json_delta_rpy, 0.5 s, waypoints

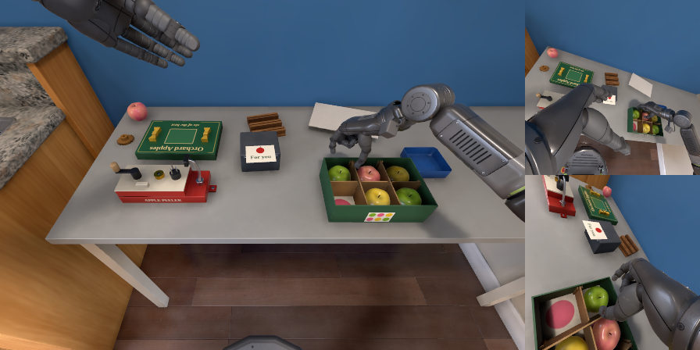R 560 -220 123, -5 6 -100, 71 70 0, 39, tips 15 9 125, 15 83 125, 6 43 70, -10 41 60, -22 40 55. L 433 96 450, 3 -81 -59, -89 -28 35, 96, tips 15 12 123, 21 -106 124, 4 -106 125, -13 -107 122, -28 -104 102. Base. Head 0 46. Camera 96 0 572, 66 0 -75, 0 -100 0

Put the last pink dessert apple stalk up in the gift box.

{"right": {"position": {"x": 0.0, "y": -0.1, "z": 9.8}, "rotation": {"roll": 0.0, "pitch": 0.1, "yaw": 0.1}, "grip": 0.40, "index": {"index_x": 0.0, "index_y": 0.1, "index_z": 0.0}, "middle": {"middle_x": 0.0, "middle_y": 0.7, "middle_z": 3.9}, "ring": {"ring_x": 0.1, "ring_y": -1.2, "ring_z": 5.5}, "little": {"little_x": 0.5, "little_y": -1.0, "little_z": 4.1}}, "left": {"position": {"x": 0.3, "y": -0.3, "z": -0.1}, "rotation": {"roll": 0.1, "pitch": 0.0, "yaw": 0.0}}, "head": {"pan": -0.1, "tilt": 0.0}}
